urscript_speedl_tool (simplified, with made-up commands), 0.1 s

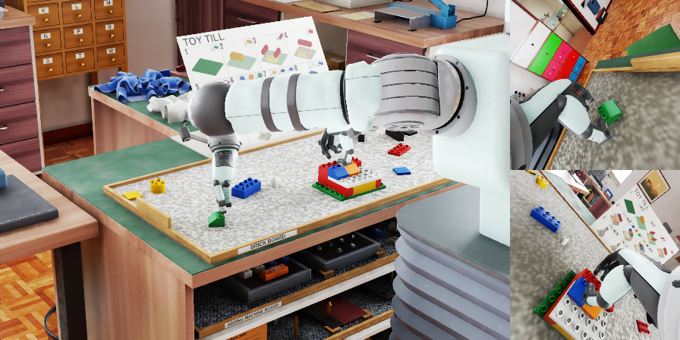R 175 654 1676, -8 99 9, -63 -12 76, 10, tips 14 23 91, 15 55 92, 5 36 62. L -58 685 1495, 1 100 0, -12 0 99, 24, tips 14 -14 90, 13 -65 91, 5 -36 62. Camera 723, 0 37 93, 100 -1 0

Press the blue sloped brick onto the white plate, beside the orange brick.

right: speedl(in_tool([0.000, -0.011, 0.032, 0.00, 0.00, 0.00]), a=5)
right: rq_move(224)
right: set_thumb([0.000, 0.000, 0.000])
right: set_index([0.000, 0.000, 0.000])
right: set_middle([0.000, 0.000, 0.000])
left: speedl(in_tool([0.000, 0.000, 0.000, 0.00, 0.00, 0.00]), a=5)
left: rq_move(177)
left: set_thumb([0.000, 0.000, 0.000])
left: set_index([0.000, 0.000, 0.000])
left: set_middle([0.000, 0.000, 0.000])
